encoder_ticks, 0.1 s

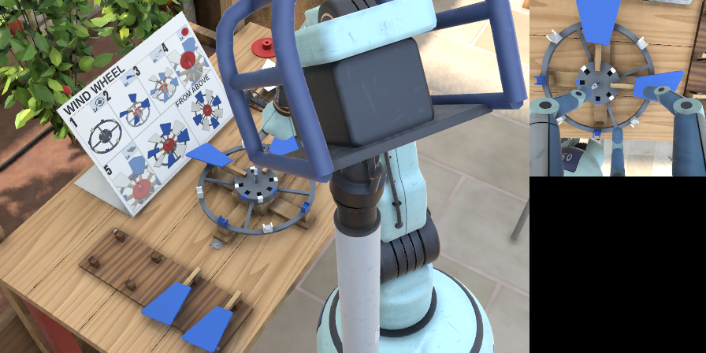R joints 33 8 131 22 27 65, 336 -193 141, 22 -1 -98, -44 -89 -8, 82, tips 0 -49 146, 42 24 146, -43 24 147. Torso joints 291. Base. Camera -193 621 1157, 37 -54 -75, -84 -55 -2
2426,2134,3535,2300,2352,2787,82,0,-49,146,42,24,146,-43,24,147,291,0,0,2048

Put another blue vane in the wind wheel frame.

2324,2124,3541,2198,2381,2753,82,0,-49,146,42,24,146,-43,25,147,291,0,0,2048
